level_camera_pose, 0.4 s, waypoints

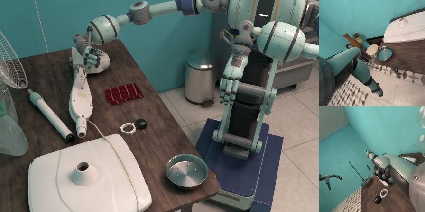R -222 751 1186, 89 21 -41, -36 -25 -90, 0, tips 68 94 80, 22 39 60, 5 38 58, -12 34 51. L 240 729 959, 0 100 0, 37 0 93, 96, tips 15 12 123, 21 -106 124, 4 -106 125, -13 -107 122. Camera 982, 0 64 77, 100 0 0
R444688547589521459464475410000t500500500i500500500m500500500r500500500 L560682490500600500537500593096t500500500i500500500m500500500r500500500

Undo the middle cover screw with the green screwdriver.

R445689548591522465470477407000t496502500i500505497m500506495r499505496
